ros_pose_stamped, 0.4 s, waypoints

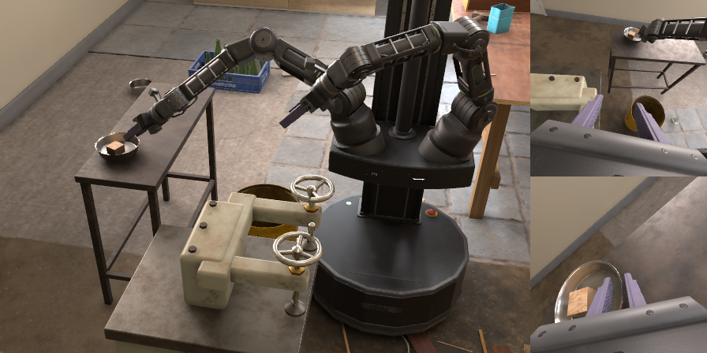R 97 -926 638, -11 -73 -67, -89 38 -26, 24. L 342 -327 911, -14 -65 -75, -98 22 0, 59. Camera 1835 -93 1746, -81 -16 -56, -20 98 0
right_pose: {position: {x: 0.0969, y: -0.9264, z: 0.6377}, orientation: {x: 0.460, y: -0.790, z: 0.315, w: 0.254}}
right_gripper: {position: 0.0243}
left_pose: {position: {x: 0.3417, y: -0.3275, z: 0.9111}, orientation: {x: 0.585, y: -0.728, z: 0.223, w: 0.279}}
left_gripper: {position: 0.0591}

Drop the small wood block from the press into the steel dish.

right_pose: {position: {x: 0.1002, y: -0.9091, z: 0.6516}, orientation: {x: 0.465, y: -0.785, z: 0.317, w: 0.261}}
